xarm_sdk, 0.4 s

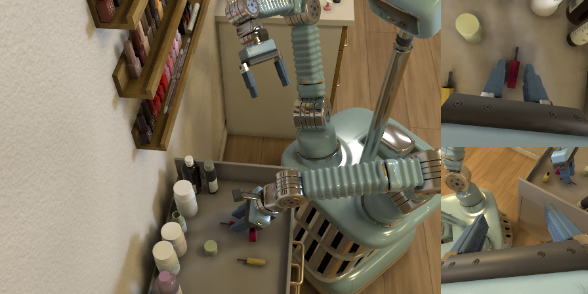R 285 -171 224, 15 73 -67, 99 -10 12, 94. L 552 15 29, 42 -42 -81, -70 -71 0, 32. Camera 891 519 1101, -33 -54 -78, -80 59 -7
right.set_servo_cartesian([284.6, -170.5, 224.3, 169.9, -47.3, 91.7])
right.set_gripper_position(850)
left.set_servo_cartesian([551.5, 14.5, 29.5, 179.8, -36.3, -44.7])
left.set_gripper_position(289)

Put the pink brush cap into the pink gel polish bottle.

right.set_servo_cartesian([284.5, -170.7, 224.3, 169.8, -47.3, 91.7])
left.set_servo_cartesian([554.9, 10.9, 20.9, 179.8, -36.2, -44.7])
left.set_gripper_position(0)
